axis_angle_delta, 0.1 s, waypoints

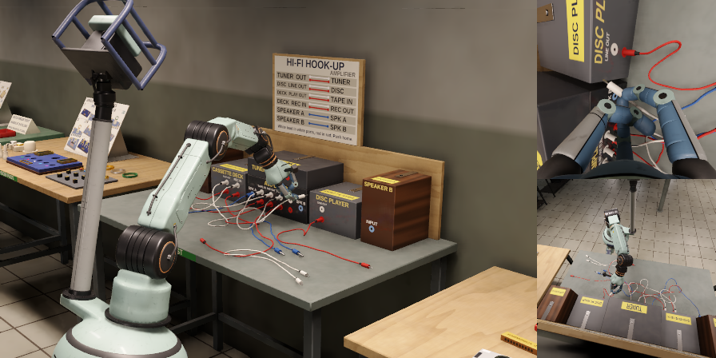R 680 195 111, 52 -26 -81, -73 36 -58, 13, tips 0 28 100, 5 -1 139, -11 -1 141. Base. Camera -931 -1426 745, 66 72 -24, 74 -68 0

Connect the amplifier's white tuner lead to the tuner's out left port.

position: 0.1 0.0 2.8; rotation: 0.47 -0.82 -0.31 0.5; gripper: 1.1; thumb: 0.0 0.0 0.0; index: -1.4 -0.2 -1.0; middle: 1.1 0.2 -0.4
base: 0.0 0.0 0.0
